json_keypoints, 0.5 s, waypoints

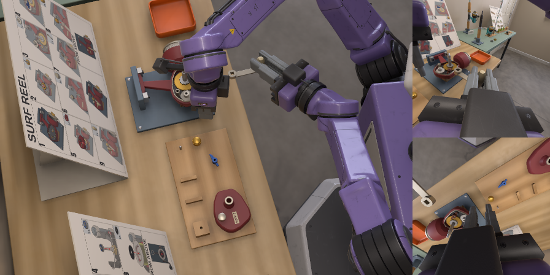R 471 -148 117, 0 1 -100, 17 98 1, 19. L 351 -232 146, 63 -75 -17, -77 -64 0, 16. Base. Camera 491 477 1321, -1 -42 -91, -100 8 -3
{"right": {"points": [471.0, -149.5, 237.2, 467.4, -167.7, 117.1, 474.2, -129.1, 117.4]}, "left": {"points": [274.7, -141.4, 167.2, 336.7, -243.7, 146.4, 364.6, -220.2, 146.3]}, "base": [0.0, 0.0, 0.000]}

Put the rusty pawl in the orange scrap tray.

{"right": {"points": [485.0, -233.8, 246.6, 468.1, -243.7, 126.6, 502.0, -224.0, 126.6]}, "left": {"points": [274.6, -141.6, 167.2, 342.9, -238.5, 146.4, 358.2, -225.6, 146.4]}, "base": [0.1, 0.0, 0.000]}
